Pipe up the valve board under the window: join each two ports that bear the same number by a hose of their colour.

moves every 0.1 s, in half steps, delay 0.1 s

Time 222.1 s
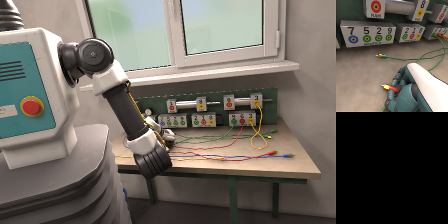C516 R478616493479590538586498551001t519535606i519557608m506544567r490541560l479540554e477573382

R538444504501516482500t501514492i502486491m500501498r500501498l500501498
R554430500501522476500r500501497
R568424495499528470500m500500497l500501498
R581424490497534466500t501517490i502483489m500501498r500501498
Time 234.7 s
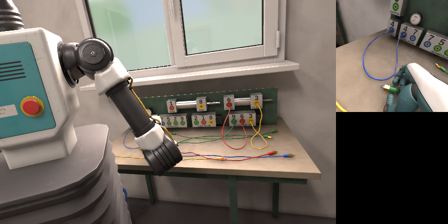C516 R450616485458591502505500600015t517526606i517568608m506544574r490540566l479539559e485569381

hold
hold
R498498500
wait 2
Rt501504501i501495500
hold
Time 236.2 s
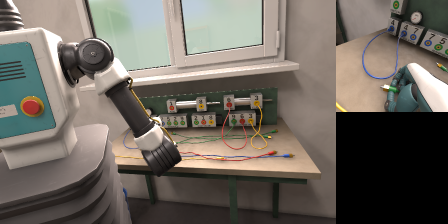C516 R450617486458591502505500600003t518532607i519558609m506544574r490540566l479539559e484570381

Rt502521487i504480486
Rt502520488i504482487m500500497r500500497l501501497
Rt502520489i504482489m500500497r500500497
Rt502516492i503485492m500500497l501501498
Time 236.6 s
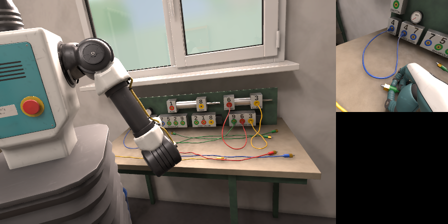C516 R450618485458591502505500600001t518534606i519556607m506544571r490540563l479540556e484570381

Rt501511495i502489495m500500497r500500497l500500498
Rt501510495i502490495m500500497l500500498
Rm500500497r500501497l500500498
R498496500t501512493i502488493m500500497l500501498
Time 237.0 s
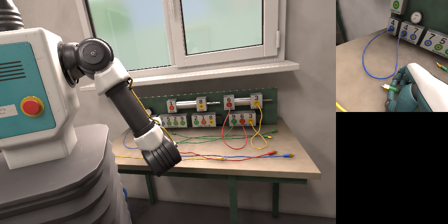C516 R450617486458591502505500600001t518534606i519556608m507544567r490540559l479540553e484570381

R500490504496504502500t501513493m500500497r500501498
R500478508492508504500t501513492i503487492m500501498r500501498l500501499
R505462516488516503500
R511450525486524503500r500501499
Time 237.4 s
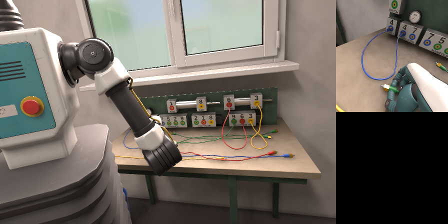C516 R450616486457590501507503600001t518534606i519556608m507544563r490541557l478541551e485570382

R526438537482538501500
R542432546480550501500
R558438553482560499500t501515492i503486492r499501500
R568452551484564499500t502518489i504483489
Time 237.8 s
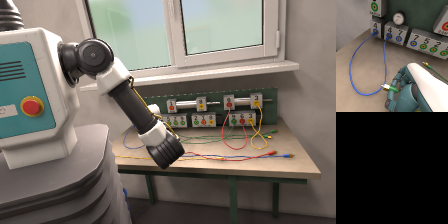C516 R453607491456590500525512596001t518534606i519556608m507545563r490542556l478542551e487569390

R572468547486566501500t502520487i504481487
R574478543486566501500t503523485i505479485
R574490539488566503500t503525482i505477482
R572496539492568506500t504527480i506475480
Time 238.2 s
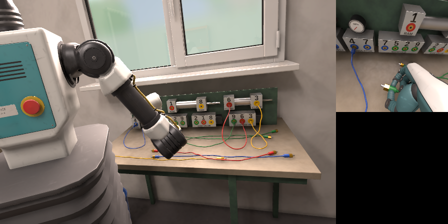C516 R467599501457590509562522575001t518534606i519556607m507545563r489543556l478542551e490567401

R571504535494568508500t503526481i506476481
R569508533494566508500
R565518529496566510500t502522485i505478484m500501499r500501499l500500499
R563524527495566512500t502520487i505480486
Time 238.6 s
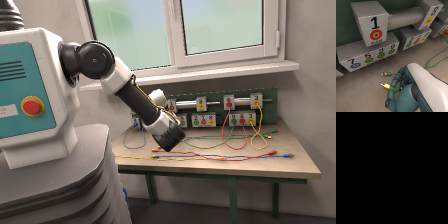C516 R484599510461589525589531533000t518535606i519556608m507545563r489543556l478542551e490565410

R561528525497566514500t502517489i504483489l500501499
R559526523499564514500t501515490i503484490
R549522516500554510500t502518488i504482488
R536516510500540506500t502519487i504481486l501499501
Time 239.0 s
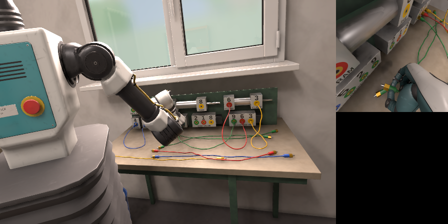C516 R496604516467586539592539492001t518535606i519556608m507546562r490544555l478543550e488564418

R518506505500522504500m500499500
R504500500502510502500i504481487
hold
R498496498500500498500t501516490i503484490l500501500
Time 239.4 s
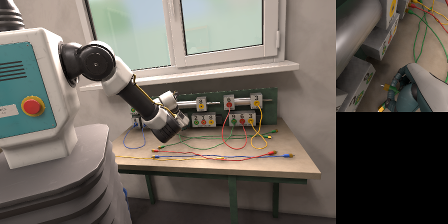C516 R501607518471585545587543475001t518535606i519556608m507545562r490544555l478542551e487563422

R498496498t501512493i503487493
hold
Ri503487492
hold
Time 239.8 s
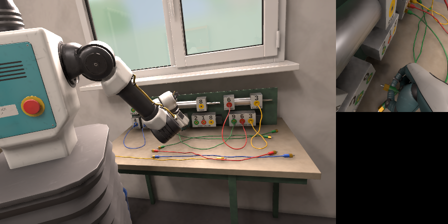C516 R501607518472585545587542474001t518534606i518556608m507545562r490544555l478543551e487563422

hold
R500496498
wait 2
R504494508502502500500
R507492518502506500500
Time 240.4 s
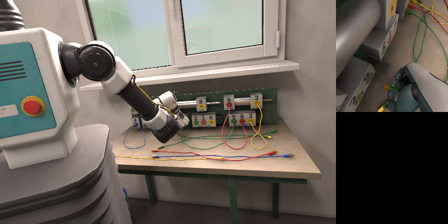C516 R501607518472585545587542475001t518534606i519556608m507545562r490544555l478543551e487563421

R509492526502508500500
R509494526
R507494522500504498500
R505494516
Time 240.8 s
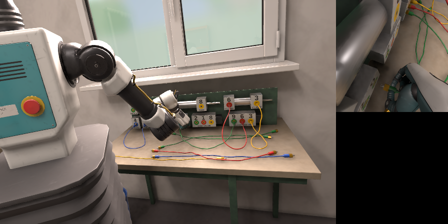C516 R503606522474584547586543472001t518534606i519556608m507545562r490544555l478543551e485562426

R503496512
R502496510
R500496508
hold
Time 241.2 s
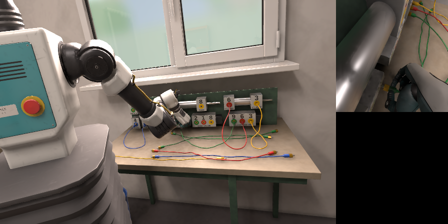C516 R504606526475585547586542471001t518534606i519556608m507545562r490544555l478543551e483561430

R500496502502500500500t502516490i503485490m500500501l501499500
Rt502519488i504482488
Rt503522486i505480486
R500494504500502500500t504525482i505477482
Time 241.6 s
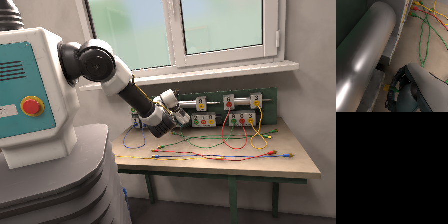C516 R505606526475584547586542471001t517534606i519556608m507545563r490544555l478542551e483561430

R500492508496508502500t504527480i506475480
R499492514494514502500
R501490518494516502500
R501490520494516502500i506474479
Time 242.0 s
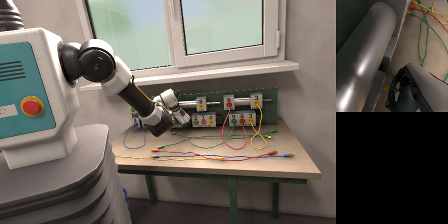C516 R505606527476585547584542466001t516535606i519557608m507545563r490544555l478542550e481560433

R503490522494514502500
R501490522496512500500
R503490522498510500500
R503488524500508500500
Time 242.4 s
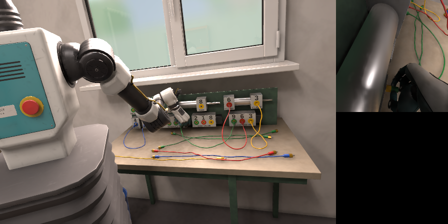C516 R505606528479587545580542457000t512536605i519557608m507545563r490544555l478542550e477558439

R503488524500506500500t510526481i507472478
R501488522
R503486522
R503486524502500500500
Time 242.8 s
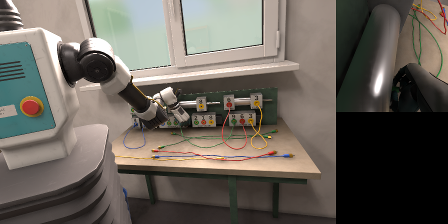C516 R505606529481588544577541451000t511537605i518558608m507545563r490544555l478542550e476557442

hold
hold
hold
R503488516506490498500
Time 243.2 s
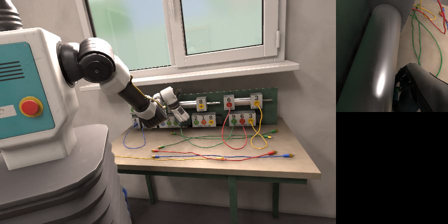C516 R505606530481588544577541451000t510538605i518558608m507545563r490544555l478542550e475556443

R503490512510484496500
R504490508512478497500
R502492504512478497500
R502494500510478496500
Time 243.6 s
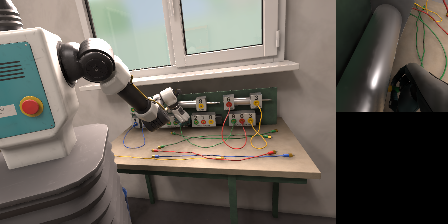C516 R505606529478586546582542460000t511537605i518558608m507545563r490544555l478542550e477558439

R502494496510480496500
R502494498506486498500
hold
hold
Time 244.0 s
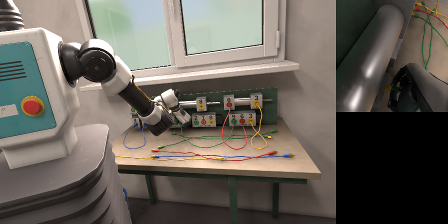C516 R505606529475584548586542471000t513537605i518558608m507545563r490544555l478542550e481560433

R500494496502498500500
R500496492
hold
hold
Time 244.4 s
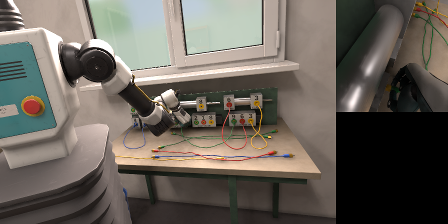C516 R505606529474584548586542472000t514537606i518558608m507545563r490544555l478542550e482560432

Rt506525482i506473480
Rt503512493i503486493
Rt500499500i499500500
Rt500498500i500503500
Rt500496500i499505499
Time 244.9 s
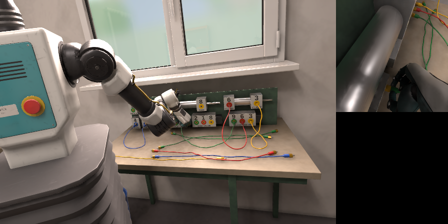C516 R505606528474584548586542472002t514535607i518558609m507545563r490544555l478542550e482560432

Rt501490500i499510499m500499504r500499502l500499501
Rt502490500m500498507r500497504l501498505
Rt502495500i499505500m500498507r500498504l500499504
Rt502500500i500501500m500500506r500498506l500500504
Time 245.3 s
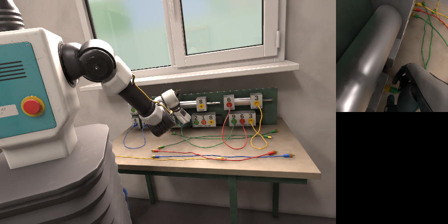C516 R506606528474584548586542472016t515525607i517568608m507543568r490541559l478540553e482560431

R496490494500502504500m500501504r500499505l501499504
R493484488498504506500t501501500m500501503r500500504l501499504
R495474478r500500502
R501466470r500500502l500500502
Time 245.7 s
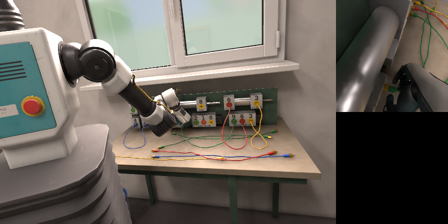C516 R505605527473584548585544471015t517526607i517568608m507544573r490540564l479539558e483560431

R522462463504492490500
R544466464511480478500
R552476464515464467500
R545486470516456463500
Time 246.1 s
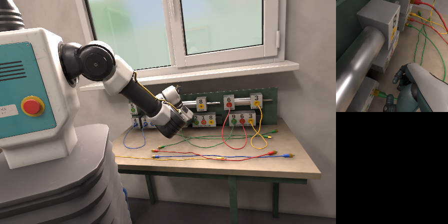C516 R509599521476584549589539476015t517526607i517568608m507544574r490540566l478539560e492559423

R525496467514448465500
R509502466511444466500
R492504462509442470500
R478506457507442472500
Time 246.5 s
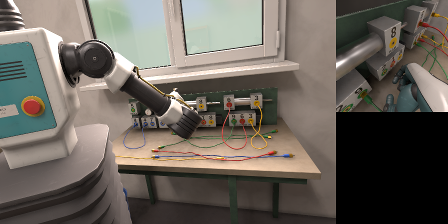C516 R515599514480585549598515515015t517526607i517568608m507544574r490540566l478539560e505555407

R462508452503440476500
R450510450501438478500
R438510445499436482500
R429510441499436486500
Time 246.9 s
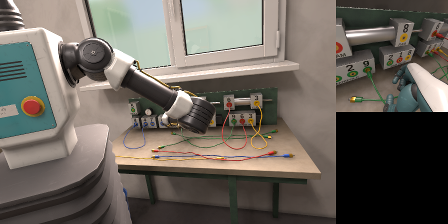C516 R508601505475588541584499554015t517526607i517568608m507544574r490540566l478539560e514546394

R419510434496436490500
R413512426494436492500
R409512420492436496500
R410512418492440500500
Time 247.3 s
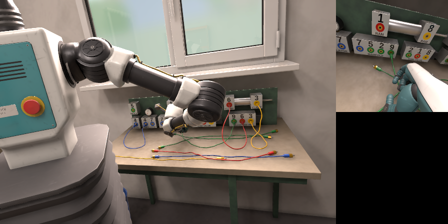C516 R492604490467591526554495584015t517526607i517568608m507544574r490540566l478539560e522535387

R421508426492450502500
R441504441494462504500
R465502466496478504500
R485500487498490502500
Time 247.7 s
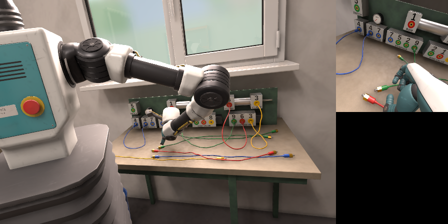C516 R479605477461591512527499596015t517526607i517568608m507544574r490540566l478539560e527524387

hold
R498498502
hold
hold
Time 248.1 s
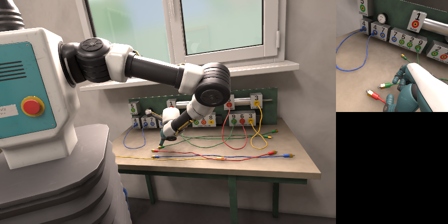C516 R477606475460591509523500597015t517526607i517568608m507544574r490540566l478539560e527523387

hold
hold
R502504510
R495514518500498498500
R487524523500494500500
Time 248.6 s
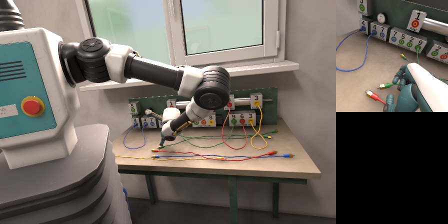C516 R477606476460591509523500597015t517526607i517568608m507544574r490540566l478539560e526525386

R481528525500492500500
R483530525500492498500
R487530521500494498500
R491526512
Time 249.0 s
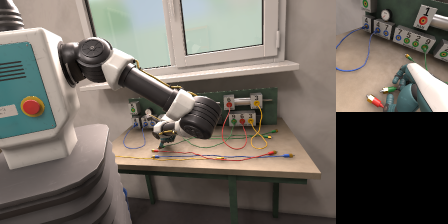C516 R474612481460591507518500598015t517526607i517568608m507544574r490540566l478539560e516543380

R496524506
R498516502
R498510500
R498504500
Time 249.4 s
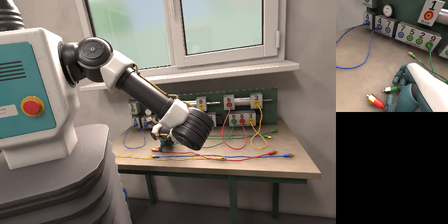C516 R474617482460591507517500598015t517526607i517568608m507544574r490540566l478539560e509551379

hold
hold
hold
Rt500505500i500495500
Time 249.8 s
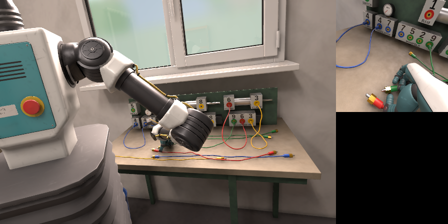C516 R474617482460591507517500598015t517526607i517568608m507544574r490540566l478539560e509551379

hold
Ri501495500
Ri501494500
hold
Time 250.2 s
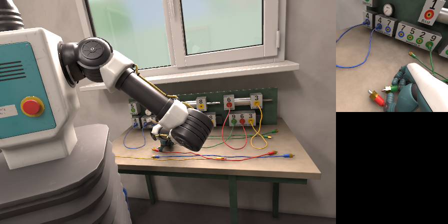C516 R474617482460591507517500598009t518529607i518563608m507544574r490540566l478539560e509551379

Rt500499500
Rt500508496i501492495m500500499r500500499l501500499
Rt501517492i503484490m500500497r500500497l501500497
Rt502518491i504484490
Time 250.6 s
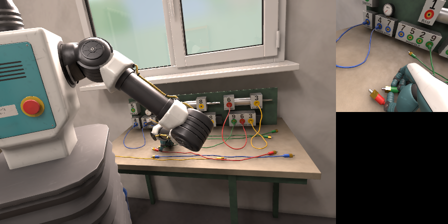C516 R474617482460591507517500598003t518532606i519556606m507544573r490540565l479539559e509551379

Rt502515493i503487493m500500497r500500497l501500497
Rt502516492i503486492m500500497r500500497l501501497
R498498500t501516492i503485492m500500497
Rt501517491i503484491m500500497r500500497l500500498
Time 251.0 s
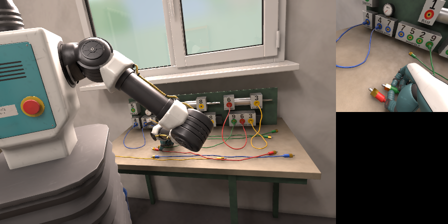C516 R474617482460591507517500598001t519534606i519556607m507544569r490540561l479540555e509551379

Rt501517490i503483490m500500497l500500498
Rt502519488i504482488m500500497r500501497l500500498
Rt502521486i504480486m500500497l500501498
Rt502522486i504479485r500501498
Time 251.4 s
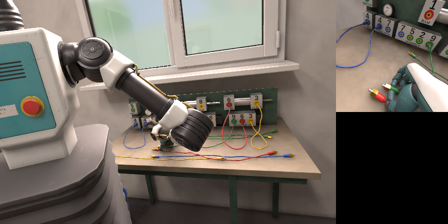C516 R474617482460591507517500598001t518534606i519556607m507544565r490540558l479540553e509551379

Rm500501498r500501499l500501499
Rt502523485i505478485r500501499l500501499
R496492504502498498500t503527480i506474480
R492484506504498498500t503528479i506474479r499501499
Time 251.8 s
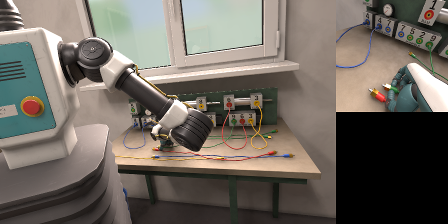C516 R474617482460591507517500598001t518535606i519556608m507545563r490542557l478541551e509551379

R481468511510498496500t504528479i507473478r499501499
R471454515514498497500
R457436518518498499500
R445420520522498505500
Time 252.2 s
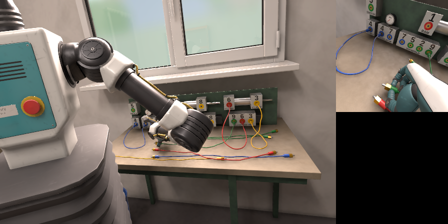C516 R470611484462591513516493598000t518535606i519556608m507545563r490542556l478542551e508552379

R437410519523502513500
R433408519523504519500
R431406519523506527500
R433404519521506531500
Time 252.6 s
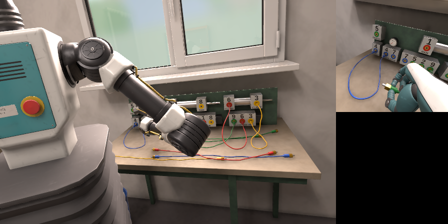C516 R458594489454585527518479596000t518536606i518556608m507545563r490542556l478542551e506554377

R435402517518506537500
R437402517518506541500
R439402515516506547500
R443402514514506551500
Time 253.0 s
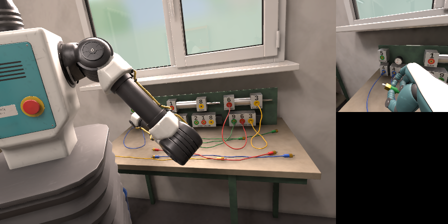C516 R447577492439569538527473592000t518536606i518556608m507545563r490542556l478542551e500559377

R443402514512504557500
R443402514509500562500
R445404514507496566500
R449406512505494568500
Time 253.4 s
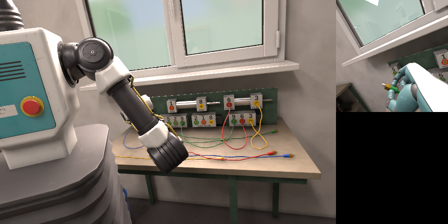C516 R434554495417534544540480590000t518536606i518556608m507545563r490542556l478542551e489567378

R460420508501494560500
R468436507502494546500
R480462503501496528500
R490482502
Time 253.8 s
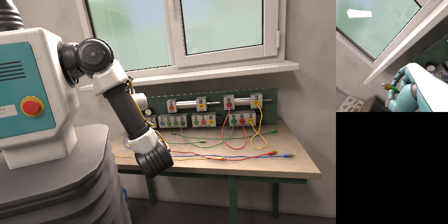C516 R427540497409503542541493591000t518536606i518556608m507545563r490542556l478542551e478572382

hold
hold
hold
hold
hold
